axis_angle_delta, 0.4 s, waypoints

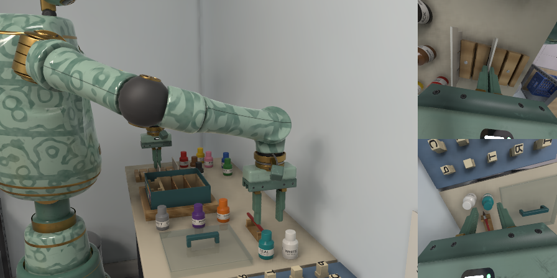R 517 -415 907, -1 -1 -100, -100 0 1, 42. L 348 248 847, 0 0 -100, -100 0 0, 2. Base. Camera 181 -1192 1299, 24 94 -24, 97 -25 -2

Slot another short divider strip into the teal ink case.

right position: 0.0 0.0 0.0
left position: 0.0 -0.1 1.9; rotation: 0.09 -0.98 -0.16 0.1; gripper: 0.0
base: 0.0 0.0 0.0
